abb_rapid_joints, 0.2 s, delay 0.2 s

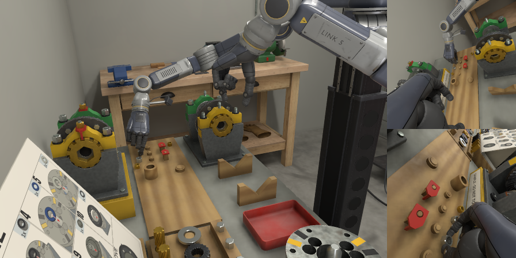R joints 27 67 -82 39 106 -58 -89, 645 -161 18, 21 -3 -98, 13 99 0, 6, tips 15 31 124, 16 60 126, 7 44 69, -10 40 61, -21 40 56. L joints 63 80 -62 104 99 -85 -20, 439 201 289, 0 0 -100, -50 87 0, 27, tips 15 -17 124, 15 -76 125, 6 -43 74, -10 -40 66, -22 -39 60. Torso joints 637. Base. Camera 720 835 505, -25 -89 -39, -96 29 -5
T_ROB_R: MoveAbsJ [26.9,66.7,-82.0,38.6,106.0,-57.6,-89.0], vmax, fine, tool0;
T_ROB_R: g_MoveTo 6.4;
T_ROB_R: Set_thumb [14.9,30.5,123.8];
T_ROB_R: Set_index [15.6,59.6,125.5];
T_ROB_R: Set_middle [6.6,44.2,69.2];
T_ROB_R: Set_ring [-9.8,39.8,61.4];
T_ROB_R: Set_little [-20.9,39.6,55.7];
T_ROB_L: MoveAbsJ [63.1,80.0,-61.6,104.2,99.5,-84.9,-19.6], vmax, fine, tool0;
T_ROB_L: g_MoveTo 27.3;
T_ROB_L: Set_thumb [14.7,-17.4,124.4];
T_ROB_L: Set_index [15.2,-76.0,125.1];
T_ROB_L: Set_middle [6.4,-43.4,74.2];
T_ROB_L: Set_ring [-10.0,-40.0,65.9];
T_ROB_L: Set_little [-21.7,-39.1,59.5];
Set_torso [636.6];
Set_base [0.0,0.0,0.0];

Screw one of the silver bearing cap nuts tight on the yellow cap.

T_ROB_R: MoveAbsJ [27.2,66.8,-82.0,39.1,105.8,-57.7,-88.6], vmax, fine, tool0;
T_ROB_R: g_MoveTo 0.0;
T_ROB_R: Set_thumb [15.4,42.1,121.0];
T_ROB_R: Set_index [17.5,47.6,121.7];
T_ROB_R: Set_middle [6.6,44.3,64.9];
T_ROB_R: Set_ring [-9.7,40.7,57.1];
T_ROB_R: Set_little [-21.1,40.1,53.3];
T_ROB_L: g_MoveTo 27.2;
T_ROB_L: Set_thumb [14.8,-17.2,124.4];
T_ROB_L: Set_middle [6.4,-43.3,73.9];
T_ROB_L: Set_ring [-9.5,-40.1,66.0];
T_ROB_L: Set_little [-21.4,-39.1,59.3];
Set_base [0.1,0.0,0.0];
